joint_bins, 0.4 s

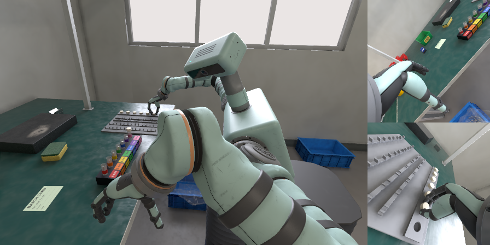R joints 56 97 -27 113 91 -72 68, 597 -376 28, 0 0 -100, 100 -9 0, 14, tips 13 27 104, 20 53 105, 6 54 105. L joints -44 74 108 128 139 -103 53, 355 433 194, 0 0 -100, -100 0 0, 81, tips 13 10 103, 18 -89 104, 3 -90 105. Torso joints 48. Base. Camera 224 648 494, 17 -88 -44, -98 -19 1

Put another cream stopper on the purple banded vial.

130 129 129 128 131 126 128 1 128 127 128 128 128 128 128 128 128 128 128 128 128 128 128 128 255 128 128 128 128 128 128 128 128 128 128 128 128 128
